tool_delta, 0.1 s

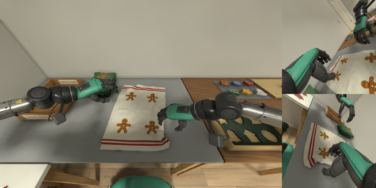R 124 391 200, -6 100 3, -91 -7 42, 55, tips 15 12 124, 21 82 125, 4 82 125, -13 83 122, -28 84 110. L -137 310 306, 46 80 37, -67 59 -44, 45, tips 14 -17 125, 21 -77 125, 4 -77 125, -13 -77 122, -28 -79 109. Base. Head 0 36. Camera 482, 0 70 71, 100 0 0

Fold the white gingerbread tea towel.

R500500500500500500501t500500500i500500500m500499500r500500500l500500500 L461456503514487479501t500500500r500500500l500500500
